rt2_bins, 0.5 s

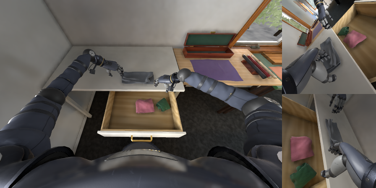R 541 -153 869, 4 -6 -100, 62 79 -2, 76, tips 15 1 124, 21 92 125, 4 92 126, -13 93 122, -27 93 108. L 645 194 901, 17 -6 -98, -4 100 -6, 62, tips 15 -8 125, 21 -85 126, 4 -85 125, -13 -85 121, -28 -88 109. Base. Head 0 57. Camera 120 1 1437, 55 0 -84, 0 -100 0

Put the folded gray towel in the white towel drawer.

0 200 170 132 125 104 203 54 128 128 128 128 128 128 128 128 128 128 128 128 128 128 128 162 86 101 121 114 147 90 128 128 128 128 128 128 128 128 128 128 128 128 128 128 128 128 128 128 128 128
